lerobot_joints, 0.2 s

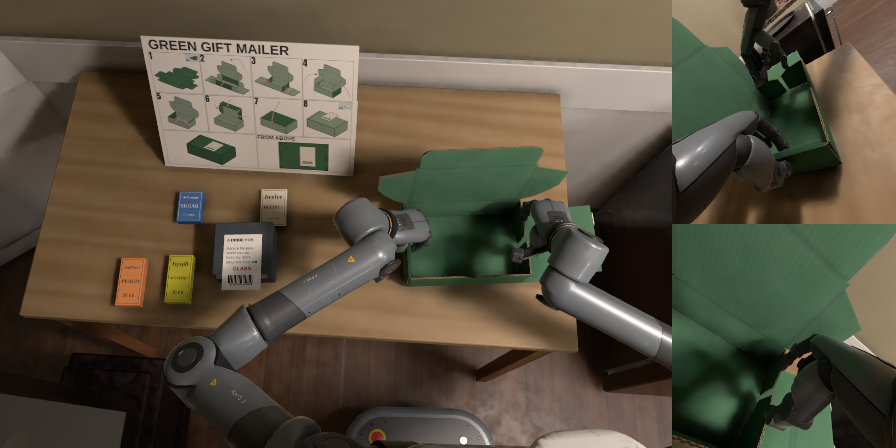R joints 25 53 -48 124 20 -78 67, 528 -152 88, -1 1 -100, 100 -4 -1, 36, tips 18 10 123, 27 80 125, 6 44 75, -13 40 67. L joints 31 54 -47 117 66 -57 -11, 504 90 59, -1 2 -100, -39 92 2, 0, tips 15 -39 121, 24 -56 122, 6 -45 63, -14 -43 56. Torso joints 662. Base. Camera 124 204 1213, 35 2 -94, 3 -100 -2
{"right_j1.pos": 24.9, "right_j2.pos": 52.9, "right_j3.pos": -47.7, "right_j4.pos": 124.0, "right_j5.pos": 20.1, "right_j6.pos": -78.1, "right_j7.pos": 67.3, "right_grip.pos": 37, "right_thumb_x.pos": 18.2, "right_thumb_y.pos": 10.1, "right_thumb_z.pos": 122.8, "right_index_x.pos": 26.6, "right_index_y.pos": 80.4, "right_index_z.pos": 124.6, "right_middle_x.pos": 5.6, "right_middle_y.pos": 43.9, "right_middle_z.pos": 75.0, "right_ring_x.pos": -13.1, "right_ring_y.pos": 40.3, "right_ring_z.pos": 66.9, "left_j1.pos": 31.3, "left_j2.pos": 54.3, "left_j3.pos": -47.4, "left_j4.pos": 116.9, "left_j5.pos": 65.6, "left_j6.pos": -56.7, "left_j7.pos": -11.0, "left_grip.pos": 0, "left_thumb_x.pos": 15.2, "left_thumb_y.pos": -38.7, "left_thumb_z.pos": 121.3, "left_index_x.pos": 24.3, "left_index_y.pos": -55.5, "left_index_z.pos": 122.0, "left_middle_x.pos": 5.6, "left_middle_y.pos": -45.2, "left_middle_z.pos": 63.5, "left_ring_x.pos": -13.6, "left_ring_y.pos": -42.8, "left_ring_z.pos": 56.3, "t1.pos": 661.8, "forward.pos": 0.0, "left.pos": 0.0, "turn_left.pos": 0.0}

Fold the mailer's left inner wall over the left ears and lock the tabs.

{"right_j1.pos": 24.4, "right_j2.pos": 52.8, "right_j3.pos": -48.4, "right_j4.pos": 123.3, "right_j5.pos": 19.5, "right_j6.pos": -77.4, "right_j7.pos": 67.4, "right_grip.pos": 41, "right_thumb_x.pos": 18.2, "right_thumb_y.pos": 4.8, "right_thumb_z.pos": 123.2, "right_index_x.pos": 26.3, "right_index_y.pos": 78.7, "right_index_z.pos": 124.6, "right_middle_x.pos": 5.6, "right_middle_y.pos": 44.0, "right_middle_z.pos": 75.1, "right_ring_x.pos": -13.1, "right_ring_y.pos": 40.4, "right_ring_z.pos": 67.0, "left_j1.pos": 30.1, "left_j2.pos": 54.0, "left_j3.pos": -47.0, "left_j4.pos": 115.7, "left_j5.pos": 67.1, "left_j6.pos": -54.6, "left_j7.pos": -13.2, "left_grip.pos": 0, "left_thumb_x.pos": 21.2, "left_thumb_y.pos": -64.6, "left_thumb_z.pos": 108.3, "left_index_x.pos": 22.3, "left_index_y.pos": -34.3, "left_index_z.pos": 110.8, "left_middle_x.pos": 5.6, "left_middle_y.pos": -45.3, "left_middle_z.pos": 63.5, "left_ring_x.pos": -13.4, "left_ring_y.pos": -42.4, "left_ring_z.pos": 56.7, "t1.pos": 661.1, "forward.pos": 0.0, "left.pos": 0.0, "turn_left.pos": 0.0}
